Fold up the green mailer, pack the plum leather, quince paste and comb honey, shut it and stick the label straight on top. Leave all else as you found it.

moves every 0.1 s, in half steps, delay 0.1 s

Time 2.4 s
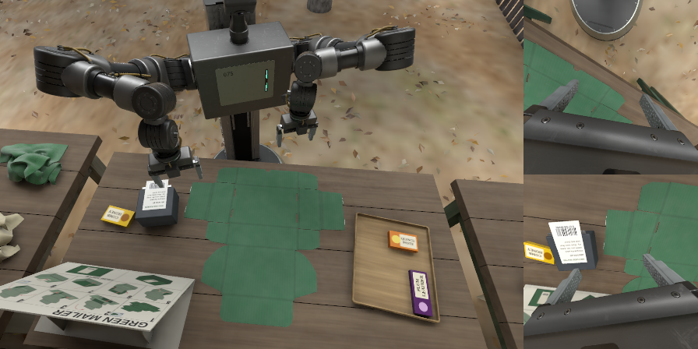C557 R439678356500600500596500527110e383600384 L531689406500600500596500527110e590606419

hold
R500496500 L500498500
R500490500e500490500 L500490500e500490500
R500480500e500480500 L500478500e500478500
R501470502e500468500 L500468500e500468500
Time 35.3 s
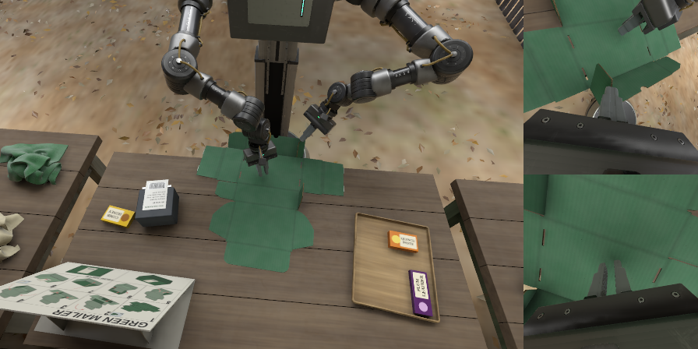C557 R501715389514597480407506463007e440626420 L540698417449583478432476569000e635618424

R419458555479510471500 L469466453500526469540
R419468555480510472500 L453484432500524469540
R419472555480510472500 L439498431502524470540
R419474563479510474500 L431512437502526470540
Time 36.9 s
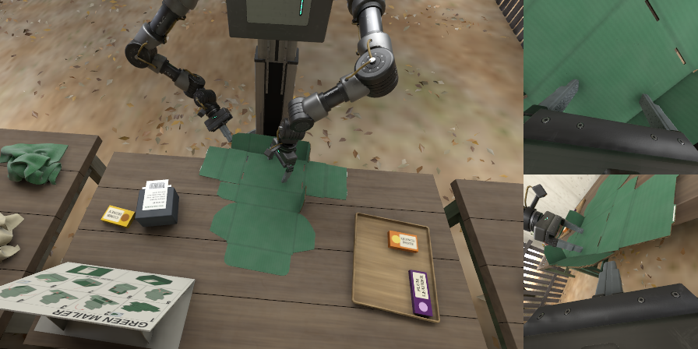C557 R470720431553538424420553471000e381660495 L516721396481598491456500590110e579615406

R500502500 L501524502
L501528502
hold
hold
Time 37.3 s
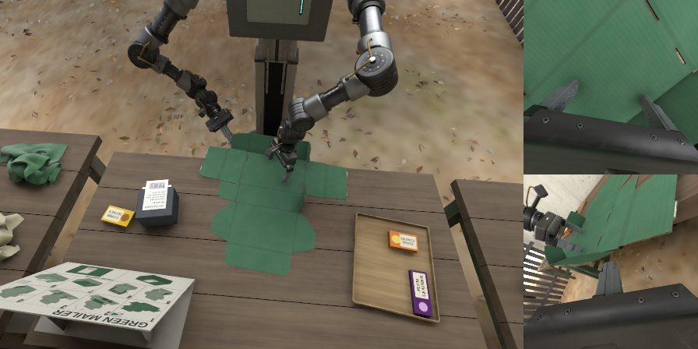C557 R470720431553537424420553470000e382661496 L516721396481598491456500590110e579616406

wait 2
R499502493
hold
R499502493
hold
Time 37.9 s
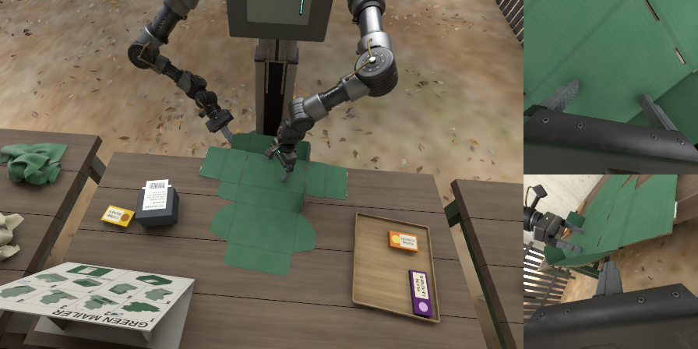C557 R470720430553537424420553470000e382661495 L516721396481598491456500590110e579616406

hold
hold
R511500494502502499500
R520496486502504499500
R512480470
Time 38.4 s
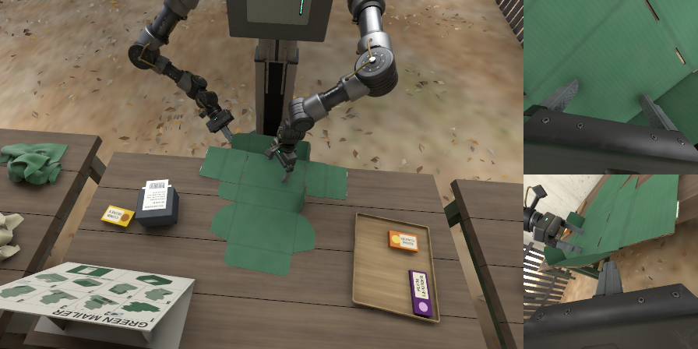C557 R471720430553537423420553471000e383662495 L516721396481598491456500590110e579616406

R498464453
R494458445506496508500
R506458441510492512500
R530462445517488517500
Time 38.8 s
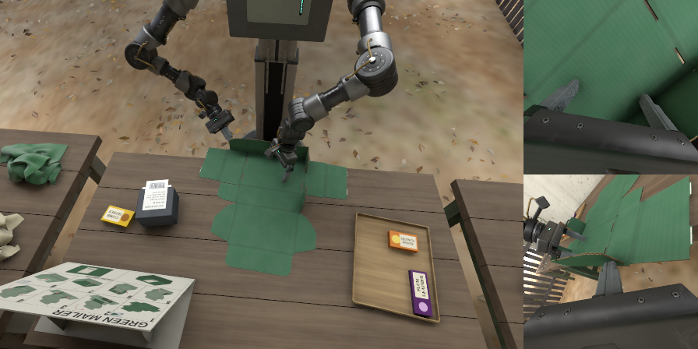C557 R472713422552541425419552472000e382660491 L516721395481598491456500590110e579616406

R549468453519488521500
R571476463520486522500e528476398
R582488480522484524500
R580500494523482525500
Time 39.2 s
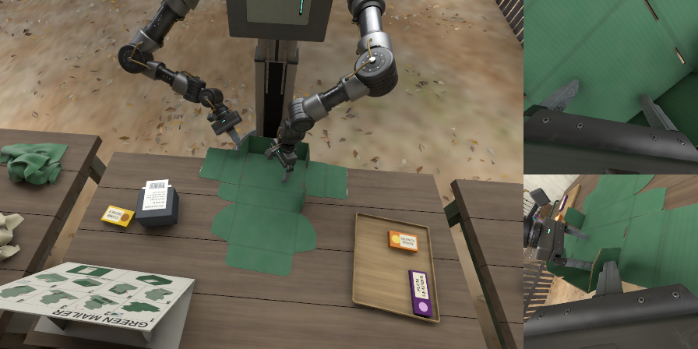C557 R483707414551558436415544471000e383654474 L516721395481598491456500590110e579616406

R569510503522484524500
R561520512519486521500
R553530521517488517500
R539538525512492511500
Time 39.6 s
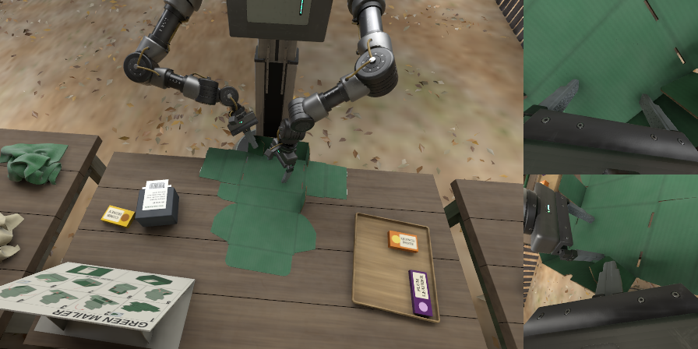C557 R497710415547573450412534467000e395650453 L516721395481598491456500590110e579616406

R527538524
R514528517
R502506506
R474468500500500500500
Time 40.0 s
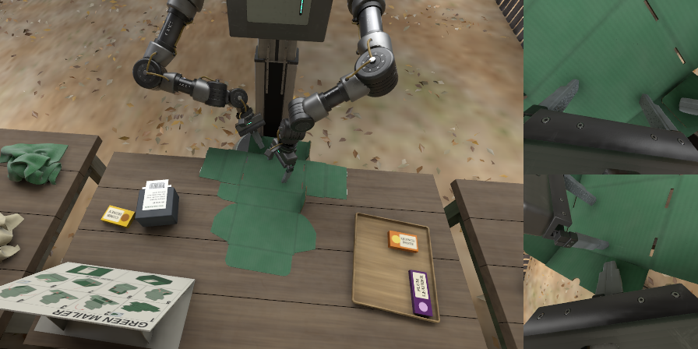C557 R502715420545576454412532466000e402653450 L516721395481598491456500590110e579616406

R448434503498500504500
R429422524493500508500
R423436539490500513500
R415454509488502517500
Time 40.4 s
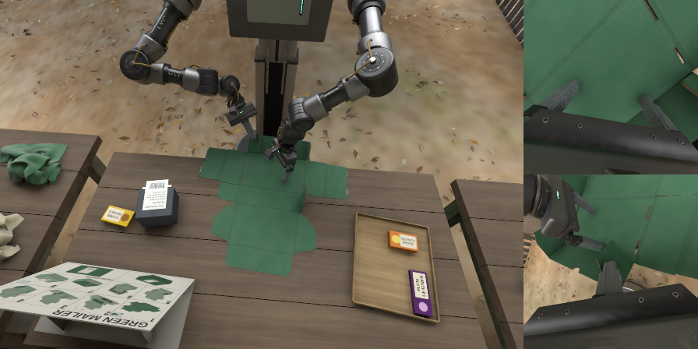C557 R491703424543576452411528465000e395646450 L516721395481598491456500590110e579616406

R407470462487502518500e446440513
R408490425487502518500e447448520
R413502408488500517500e456464525
R428514399488500517500e473482517
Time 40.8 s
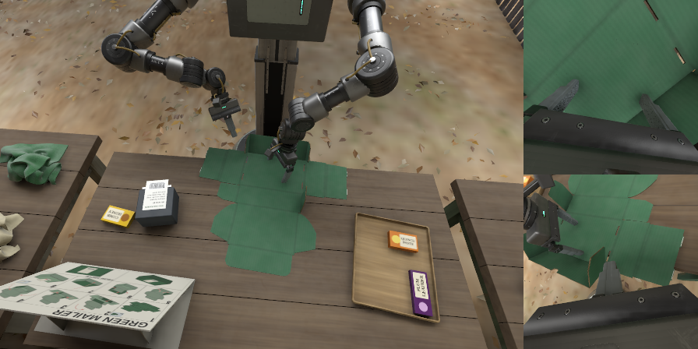C557 R473697416532576444408512464000e384635454 L516721395481598491456500590110e579616406

R440524394487500516500e489492509
R449530392487502516500e502502499
R450534391489502514500
R453540391489500514500
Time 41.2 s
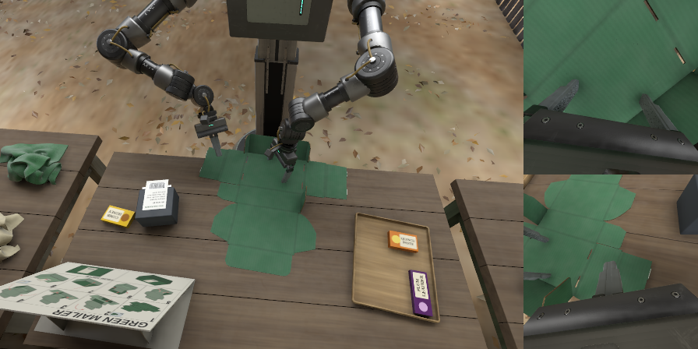C557 R461702395523574437407499464000e381633456 L516721395481598491456500590110e579616406

R457546393489500514500
R475564405492500509500
R490576421497500505500
R499556452
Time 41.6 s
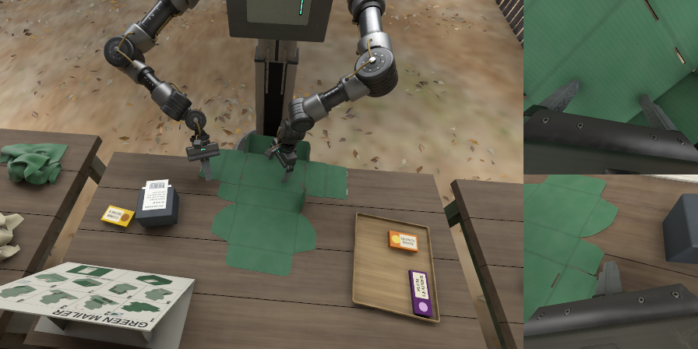C557 R453712375518572433407489464000e386636452 L516721395481598491456500590110e579616406

R503524482498502501500
hold
R502504499
hold
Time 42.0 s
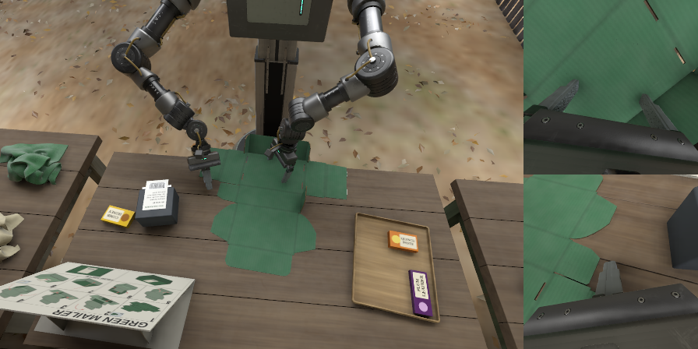C557 R453717371516572432407488465000e391640450 L516721396481598491456500590110e579616406

R502504496502498499500 L501530504500500500500
R503504495 L502528506500498500500
R504502492500496500500 L502528509499496498500
R510502490500494500500 L504530512500492497500
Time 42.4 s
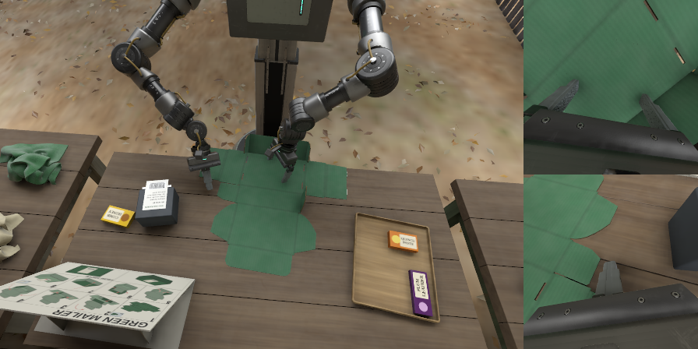C557 R453717371517572433408488464000e391640450 L516721396480598490456500590109e579616406

R510502490500492500500 L505530516502490499500
R511502491500490500500 L505530519502488499500
R511502491500492500500 L505530519502488499500
R508502491500494500500 L504530517500490497500
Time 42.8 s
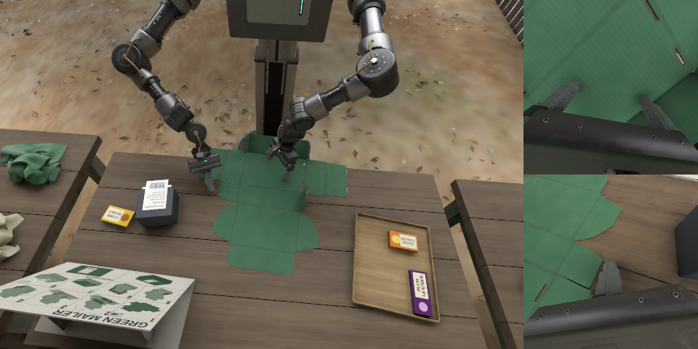C557 R455717369521571433410488458000e392640449 L516721397480597489452500588109e580616406

L504530515500492497500
R500502497
hold
hold
hold
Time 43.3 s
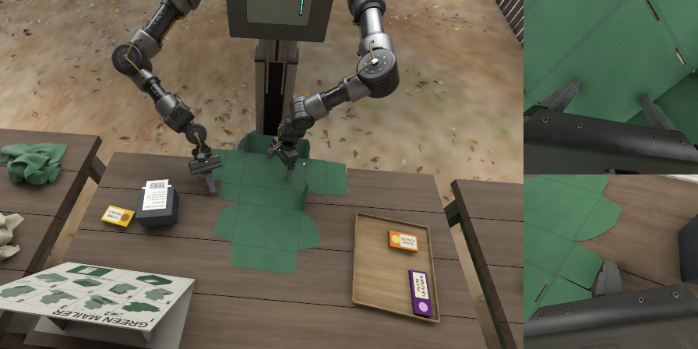C557 R456717369523571434411488457000e392640448 L517721397481597489450500587109e580617406

hold
R500502500
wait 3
R496504501500504500500 L502530506500498497500
R490504503500508500500 L503528503500500497500
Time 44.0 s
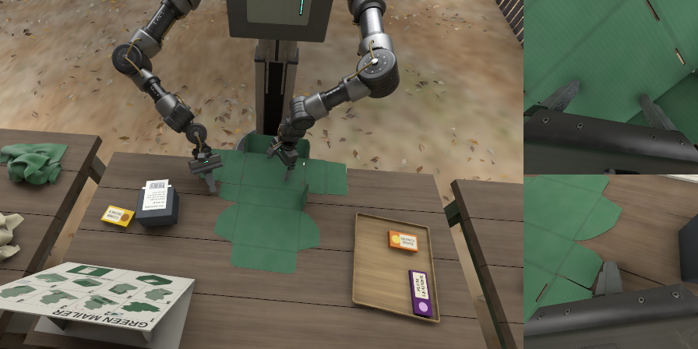C557 R456717369522571434411488457000e392640448 L517721397481597489450500587109e580617406

R491504502 L501526502492500499500
L501524502482500499500
L501522502474500500500
L502522499473500499500
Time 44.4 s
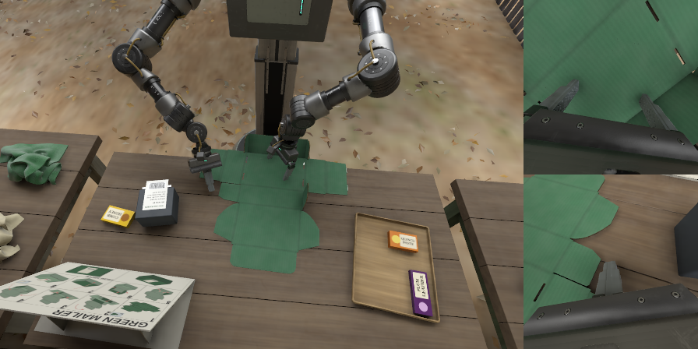C557 R455717370520571433409488460000e392640449 L517720397480597484450504586109e581617406

L502522499473500499500
R502504496 L502522499474500500500
R513504494 L502524499482500499500
R525500493
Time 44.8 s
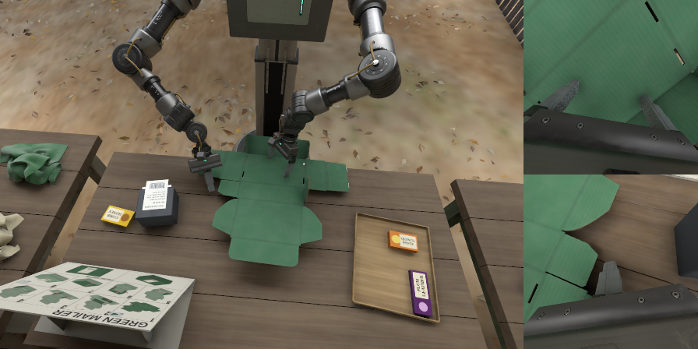C557 R455717370520571433409488460000e392640449 L517719398478592468450517585109e582618406

R528486500 L502530496502498496500
R528468506 L502532496511498494500
R532462508504498499500e503476482 L502534496516498495500
R548466505509494498500 L500534497519500495500
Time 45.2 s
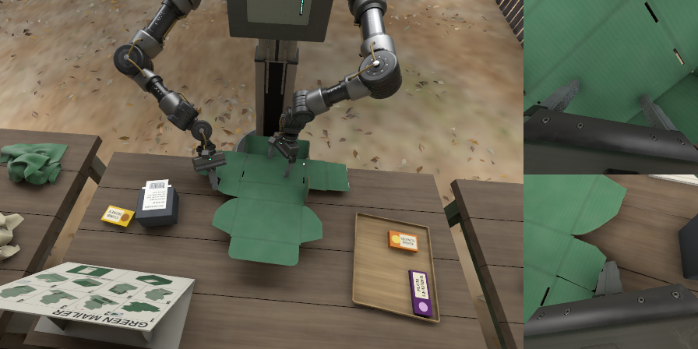C557 R459714370519571432409487461000e393640447 L517719398478593470450516585109e582618406

R568478499510488497500 L502534499521500494500
R578488491512486498500 L502534499521500494500
R578496491514488499500 L503532500513500494500
R576498492514488499500 L501530502505500493500
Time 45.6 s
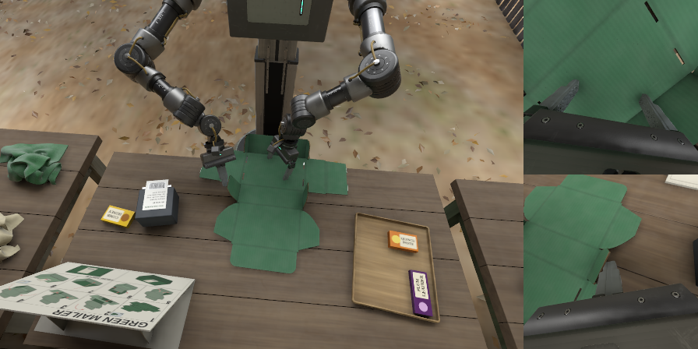C557 R471708370524575438411491454000e399636440 L517721397479597487450501587109e581617406

R482504499497502500500 L499502498501500502500
hold
hold
hold
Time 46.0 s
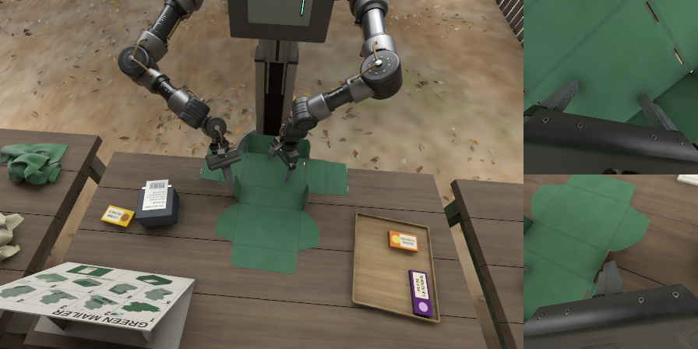C557 R473709370524576440412491454000e400636440 L517720397479597489450499587110e582617406

hold
hold
hold
hold
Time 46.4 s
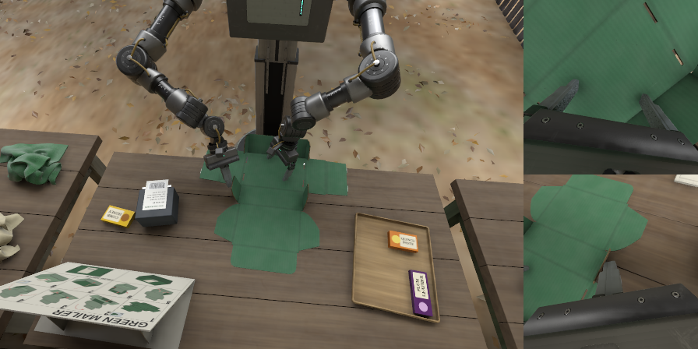C557 R473708370525575439412492453000e400636440 L517721397479597488450500587110e581617406

hold
R500500500 L500502500
L500502500500500500500
R502502499500500500540 L500504500500500497460
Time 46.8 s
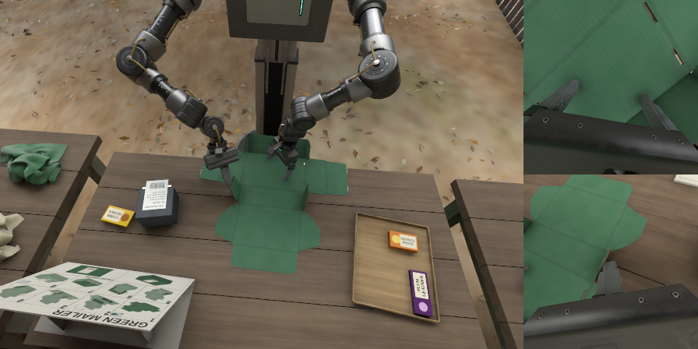C557 R473708370525575439412492453000e400636440 L517721397479597488450500587110e582617406

R505504496501500502540 L500508500502500496460
R520504496503496500540 L501514502502500496460
R549496497507492499540 L501522502502500496460
R569500496512490498540 L503526500500500497460
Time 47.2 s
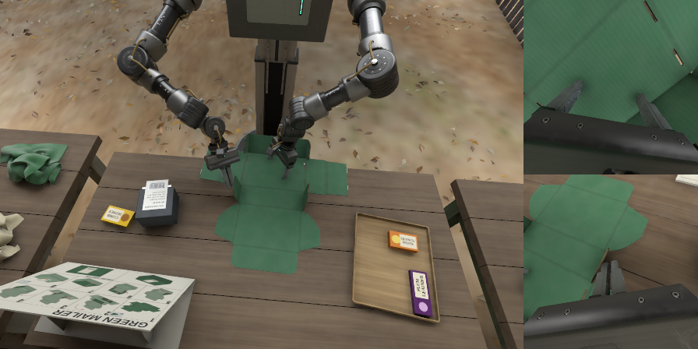C557 R474708369525576440412492453012e401636439 L516721397481598489450500587089e580617406

R579514493513488500540 L504526499499500498460
R571532492514488499540 L505526496500500500462
R555540492512490498540
R535544492509492498540
